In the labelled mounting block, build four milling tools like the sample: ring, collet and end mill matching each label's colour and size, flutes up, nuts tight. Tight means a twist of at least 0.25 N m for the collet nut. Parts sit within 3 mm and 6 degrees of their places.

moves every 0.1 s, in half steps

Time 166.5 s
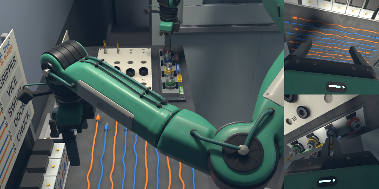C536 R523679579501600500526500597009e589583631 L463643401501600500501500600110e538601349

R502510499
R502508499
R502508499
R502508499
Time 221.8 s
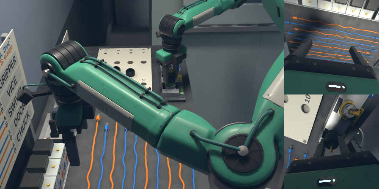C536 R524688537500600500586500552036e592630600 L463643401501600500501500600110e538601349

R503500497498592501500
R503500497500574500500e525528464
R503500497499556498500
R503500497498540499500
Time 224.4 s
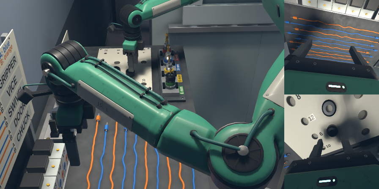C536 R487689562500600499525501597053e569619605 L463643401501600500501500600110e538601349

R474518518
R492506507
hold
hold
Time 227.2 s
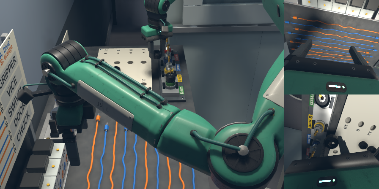C536 R513675559500600500415500448036e573595624 L463643401501600500501500600110e538601349

R552470493500392500500
R548476494500392500500
R540486495502394499500
R530498495502394499500
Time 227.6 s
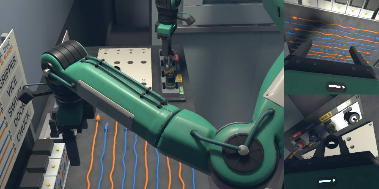C536 R522671558500600501477501403036e576588627 L463643401501600500501500600110e538601349

R518504497500400500500
R508504498500436500500
hold
hold
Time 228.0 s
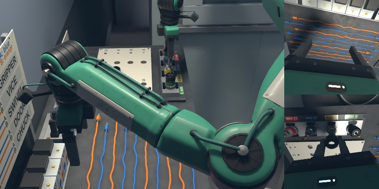C536 R523672558500600501515501401036e576586628 L463643401501600500501500600110e538601349

hold
R506516498
R508534500
R506548498
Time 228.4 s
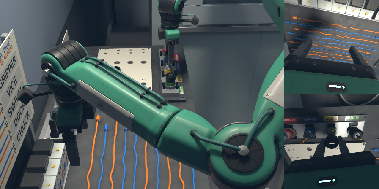C536 R524677558500600501514501401036e576588627 L463643401501600500501500600110e538601349

R502552499
R502542499
R502528501
R502516499
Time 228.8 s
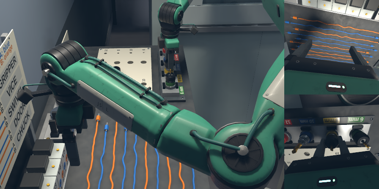C536 R524686558500600501514501401036e575592625 L463643401501600500501500600110e538601349

R501508498
R502504499
hold
hold
hold
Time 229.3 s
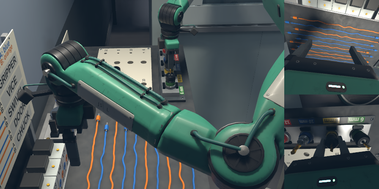C536 R524686558500600501514501401036e575593625 L463643401501600500501500600110e538601349

R502504499498542501500e499504498
R502504499498586501500
R502504499500606500500
R502504499500608500500
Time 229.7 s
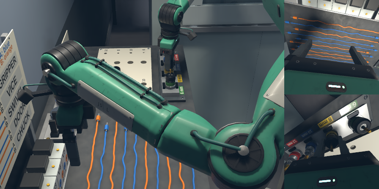C536 R524686558500600500457501410036e576594625 L463643401501600500501500600110e538601349

R502504499500610500500
R502504499500608500500
R502504499501608502500
R502504499499608502500
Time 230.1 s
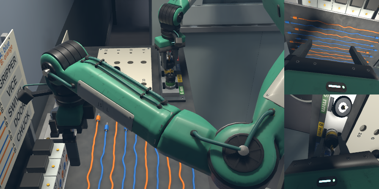C536 R524686558500600501406500466036e579598624 L463643401501600500501500600110e538601349

R502504499498610501500
R502504499498610501500
R502504499500608500500
R502504501500608500500
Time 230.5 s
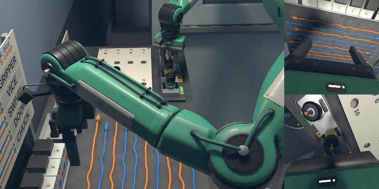C536 R524686557500600501409500542036e583602623 L463643401501600500501500600110e538601349

R504504501498610501500
R504504501501610502500
R504504499500610500500
R502504499500608500500
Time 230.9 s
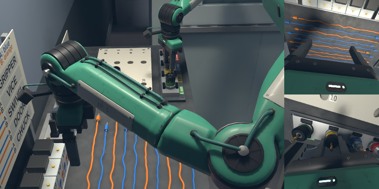C536 R524686558500600501467499594036e587606621 L463643401501600500501500600110e538601349

R504504499498608501500
R504504499498608501500e522528483
R504504499498608501500
R504504499500608500500
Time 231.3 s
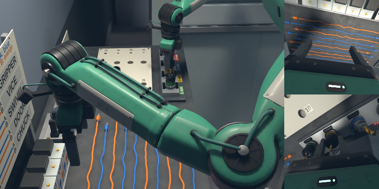C536 R524686558500600501543499590036e592612617 L463643401501600500501500600110e538601349

R504504499500610500500
R504504499498608501500
R504504499498608501500
R502504499498608501500
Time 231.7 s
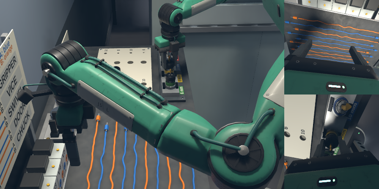C536 R524686558500600501594500534036e599620611 L463643401501600500501500600110e538601349

R502504499498608501500e532546453
R502504499500602500500
R502504499500566500500
hold
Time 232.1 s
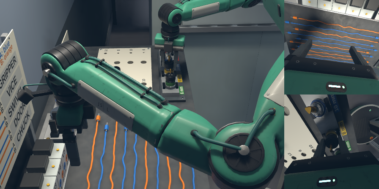C536 R524686558501600501597500477036e605628602 L463643401501600500501500600110e538601349

R502504499500506500500
hold
hold
R502498499
hold
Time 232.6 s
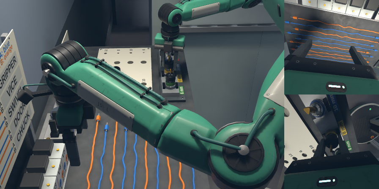C536 R524686558501600501597500476036e605629602 L463643401501600500501500600110e538601349

hold
hold
R502498499500500500511
hold
hold
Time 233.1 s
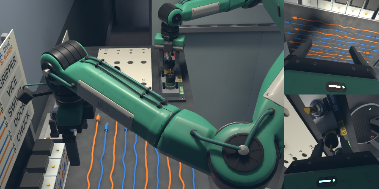C536 R524686558501600501597499476047e605629602 L463643401501600500501500600110e538601349

hold
R502500501500498500500
R502502499501462502500
R502504499500418500500
R502502499500392500500
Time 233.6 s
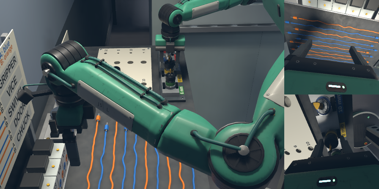C536 R524687557500600501600500505047e603625606 L463643401501600500501500600110e538601349

R502500499500388500500
R502498499500388500500
R502498499499388498500
R502498499499388498500
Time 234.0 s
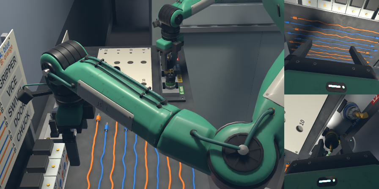C536 R524687558500600501564499577047e595616614 L463643401501600500501500600110e538601349

R502498499500388500500
R502498501500386500500
R502498501499388498500
R502498499499386498500
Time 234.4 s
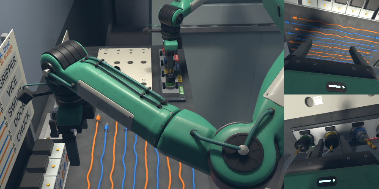C536 R524687558500600501487499599047e589608619 L463643401501600500501500600110e538601349

R502498499500386500500
R504498499500388500500
R504498499500386500500
R502498499500388500500
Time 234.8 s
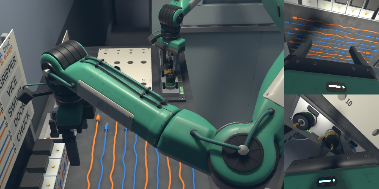C536 R524687558500600500418500557047e584603622 L463643401501600500501500600110e538601349

R500498500500388500500
R502498499502388499500
R502498499500388500500
R502498499500388500500
